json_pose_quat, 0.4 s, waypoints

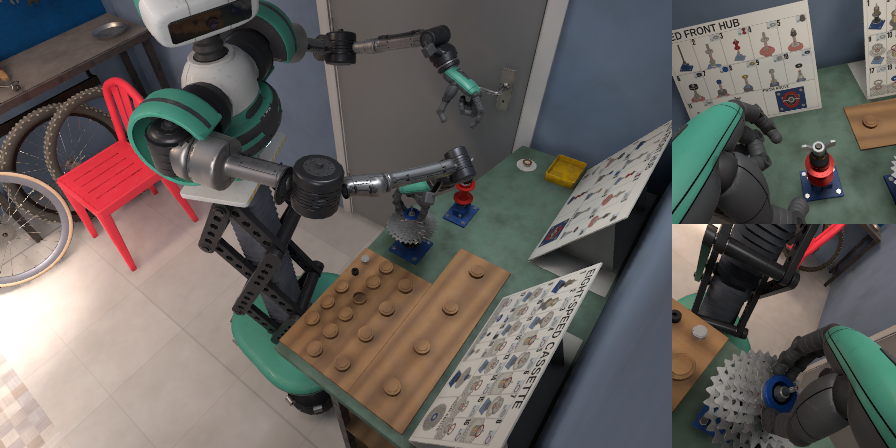R 445 -7 144, -1 0 -100, -94 35 1, 34, tips 14 22 124, 24 70 125, 7 72 125, -10 40 66, -22 39 59. L 525 214 271, -8 -42 -90, -98 19 -1, 40, tips 15 -9 117, 15 -85 118, 6 -43 75, -9 -40 66, -21 -39 60. Base. Camera 567 -792 995, -26 62 -74, 95 28 -10
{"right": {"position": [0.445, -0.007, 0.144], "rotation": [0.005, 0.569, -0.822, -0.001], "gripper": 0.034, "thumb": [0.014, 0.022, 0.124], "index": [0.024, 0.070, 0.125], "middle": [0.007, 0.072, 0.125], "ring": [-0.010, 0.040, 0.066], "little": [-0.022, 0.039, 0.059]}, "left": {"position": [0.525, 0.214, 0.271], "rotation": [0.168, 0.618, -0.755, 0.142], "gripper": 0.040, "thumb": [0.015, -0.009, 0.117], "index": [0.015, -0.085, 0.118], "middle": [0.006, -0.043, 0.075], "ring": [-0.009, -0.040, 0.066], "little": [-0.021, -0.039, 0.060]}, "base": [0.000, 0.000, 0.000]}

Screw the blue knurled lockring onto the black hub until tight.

{"right": {"position": [0.445, -0.006, 0.145], "rotation": [0.000, 0.179, -0.984, -0.006], "gripper": 0.017, "thumb": [0.016, 0.037, 0.121], "index": [0.023, 0.062, 0.124], "middle": [0.006, 0.064, 0.123], "ring": [-0.010, 0.040, 0.060], "little": [-0.020, 0.039, 0.054]}, "left": {"thumb": [0.016, -0.009, 0.117], "index": [0.015, -0.084, 0.118], "ring": [-0.009, -0.040, 0.065]}}
